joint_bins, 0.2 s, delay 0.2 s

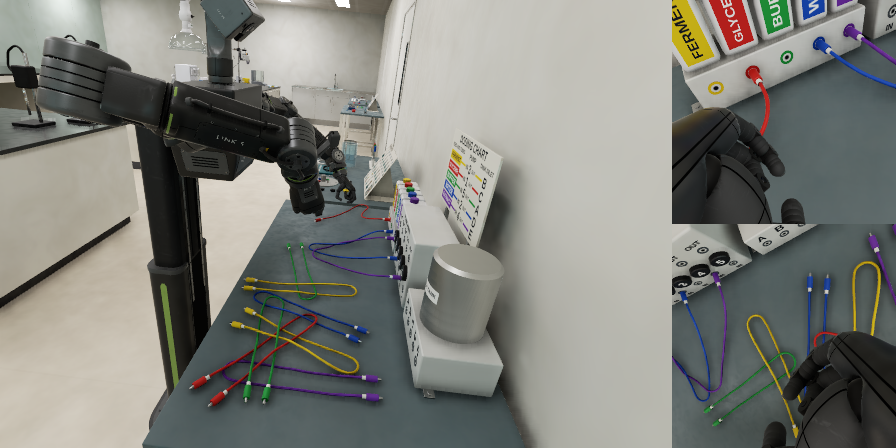R joints 25 111 -33 129 139 -57 73, 328 -253 364, -24 92 -32, 43 -19 -88, 11, tips 14 23 91, 15 56 92, 5 37 62, -8 34 55, -18 33 50. L joints 45 83 -84 81 139 -34 -35, 408 454 87, -20 -42 -88, -98 10 17, 11, tips 14 -23 90, 14 -56 92, 5 -37 62, -8 -34 55, -18 -33 50. Torso joints 872. Base. Camera 405 -978 628, -1 91 -41, 99 6 9

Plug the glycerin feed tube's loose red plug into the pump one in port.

128 128 128 128 128 128 128 34 128 128 128 128 128 128 128 128 128 128 128 128 128 128 128 139 123 113 114 141 106 92 36 128 128 128 128 128 128 128 128 128 128 128 128 128 128 128 129 128 128 128
